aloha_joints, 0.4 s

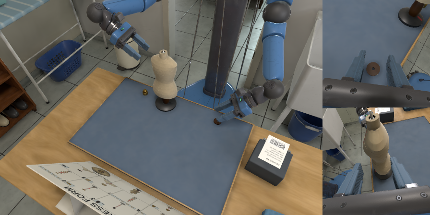R joints 16 24 77 59 -109 91, 563 -163 268, 0 84 -54, 100 0 -1, 57. L joints 18 14 58 56 -69 82, 560 190 64, 40 -68 -61, -87 -50 0, 44. Torso joints 835. Base. Camera 1154 280 821, -53 -33 -78, -48 88 -5
[0.312, 0.237, 1.015, 0.970, -1.209, 1.434, 0.47, 0.272, 0.424, 1.343, 1.025, -1.908, 1.596, 0.61, 0.835, 0.000, 0.000, 0.000]

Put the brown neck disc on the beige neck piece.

[0.311, 0.276, 0.887, 0.998, -1.159, 1.356, 0.47, 0.272, 0.425, 1.341, 1.025, -1.907, 1.595, 0.61, 0.835, 0.000, 0.000, 0.000]
